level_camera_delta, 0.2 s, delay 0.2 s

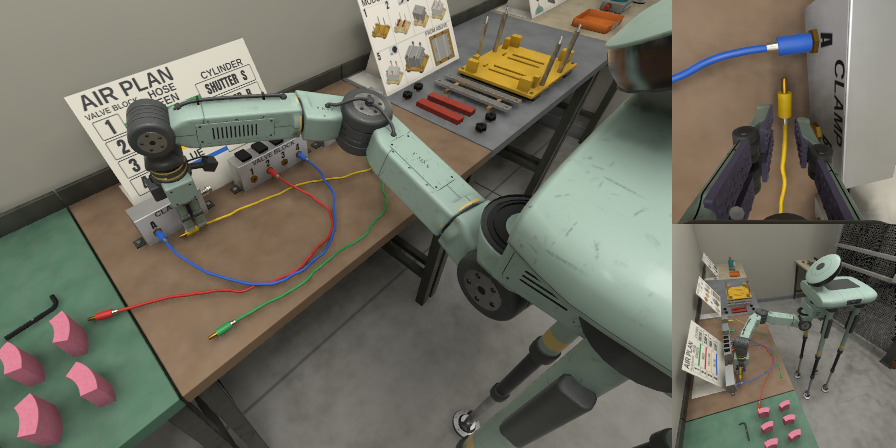R -327 553 530, -10 99 14, -58 -17 80, 20. Base. Camera 608, -2 74 67, 100 2 0

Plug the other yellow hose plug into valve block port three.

R497530505500497500500
